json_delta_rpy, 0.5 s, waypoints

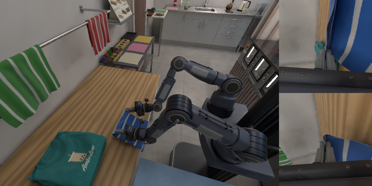R 680 15 907, 93 24 -26, -27 0 -96, 3. L 680 190 906, 96 0 -27, -27 0 -96, 3. Base. Camera 429 553 1650, 20 -69 -69, -96 -28 0

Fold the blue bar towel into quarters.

{"right": {"position": {"x": 9.4, "y": -0.1, "z": -0.6}, "rotation": {"roll": 0.0, "pitch": 0.1, "yaw": 0.0}, "grip": 0.00}, "left": {"position": {"x": 9.8, "y": 0.2, "z": -0.6}, "grip": 0.00}, "base": {"forward": -0.1, "left": 0.0, "turn_left": 0.0}}
